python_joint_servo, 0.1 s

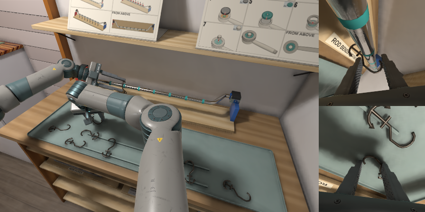R joints 92 -9 -96 69 -109 69 -122, 697 237 22, 40 20 -89, -44 90 0, 45. L joints 79 36 -71 56 -47 54 -115, 863 175 130, 38 -84 -39, 72 0 69, 45. Torso joints 612. Base. Camera 196 -205 599, 75 20 -63, 28 -96 3
right.servo_j([1.601, -0.165, -1.680, 1.207, -1.901, 1.203, -2.132])
right.gripper.move(0.045)
left.servo_j([1.371, 0.624, -1.237, 0.978, -0.828, 0.945, -1.999])
left.gripper.move(0.045)
torso.move(0.612)
base.move(0.000, 0.000, 0.000)

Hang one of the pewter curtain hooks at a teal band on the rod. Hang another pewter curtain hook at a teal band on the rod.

right.servo_j([1.600, -0.166, -1.680, 1.209, -1.903, 1.202, -2.130])
right.gripper.move(0.035)
left.servo_j([1.356, 0.602, -1.229, 0.936, -0.827, 0.952, -2.032])
left.gripper.move(0.035)
